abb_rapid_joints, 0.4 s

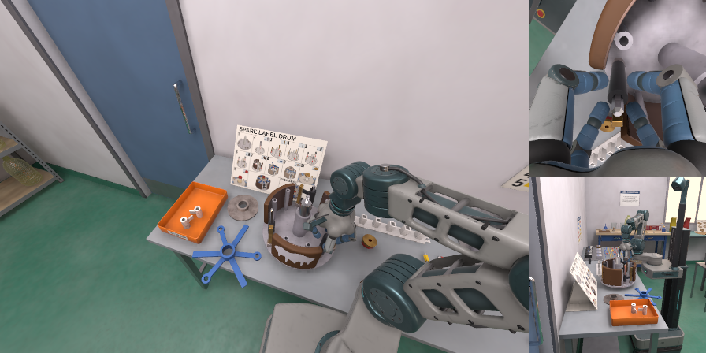R joints 22 -69 -23 140 3 64 48, 355 76 172, 1 -2 -100, 100 -6 1, 40, tips 0 -29 157, 30 0 158, 0 29 157, -30 0 157. Torso joints 585. Base. Camera 18 186 739, 68 20 -71, 28 -96 0
MoveAbsJ [22.3,-69.3,-23.2,140.3,2.6,63.6,48.4], vmax, fine, tool0;
g_MoveTo 39.6;
Set_thumb [0.0,-29.3,157.4];
Set_index [29.5,0.0,157.7];
Set_middle [0.0,29.3,156.9];
Set_ring [-29.7,0.0,157.2];
Set_torso [585.1];
Set_base [0.0,0.0,0.0];

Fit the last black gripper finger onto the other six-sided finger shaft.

MoveAbsJ [25.2,-73.4,-24.7,130.3,4.4,75.1,47.7], vmax, fine, tool0;
Set_thumb [0.0,-29.2,157.4];
Set_index [29.4,0.0,157.8];
Set_middle [0.0,29.5,156.9];
Set_ring [-30.1,0.0,157.2];
